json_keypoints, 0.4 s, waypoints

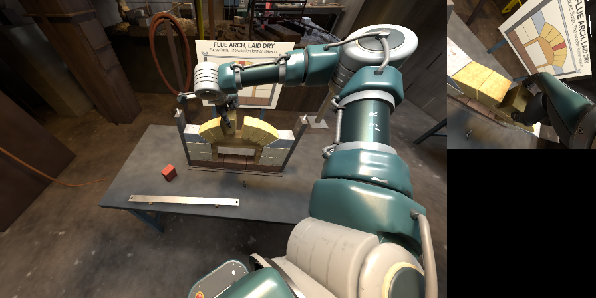R 529 -291 322, -20 -29 -94, 83 -56 0, 51, tips 15 13 124, 23 78 125, 6 78 125, -10 42 56, -22 42 51. Base. Camera 122 -42 681, 58 -32 -75, -48 -88 0
{"arm": {"points": [552.4, -256.2, 434.1, 499.3, -271.6, 321.9, 557.9, -310.9, 321.8], "thumb": [14.9, 12.7, 124.3], "index": [23.5, 78.4, 125.2], "middle": [5.7, 78.2, 124.7], "ring": [-10.5, 42.0, 56.0], "little": [-22.1, 42.0, 50.9]}, "base": [0.0, 0.0, 0.000]}

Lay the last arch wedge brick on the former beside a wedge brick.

{"arm": {"points": [555.0, -254.1, 426.4, 508.1, -273.9, 314.2, 554.6, -304.5, 314.0], "thumb": [18.1, 52.3, 112.5], "index": [21.6, 55.8, 120.3], "middle": [5.2, 58.7, 118.7], "ring": [-10.7, 42.2, 55.9], "little": [-21.7, 42.0, 50.7]}}
